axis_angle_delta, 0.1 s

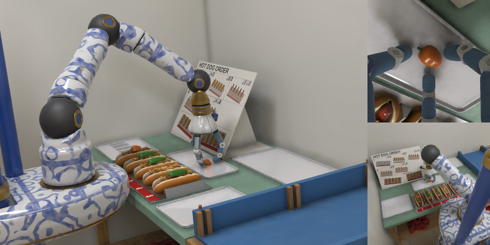R 521 89 22, 0 -1 -100, 11 -99 1, 42, tips 0 -31 146, 25 14 146, -23 13 146. Base. Camera -301 -1544 609, 41 88 -24, 89 -44 -9

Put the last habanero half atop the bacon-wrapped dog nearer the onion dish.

position: 0.0 0.0 0.7; gripper: 2.4; thumb: 0.0 0.5 -0.1; index: -0.6 -0.3 -0.2; middle: 0.4 -0.2 -0.2
base: 0.0 0.0 0.0
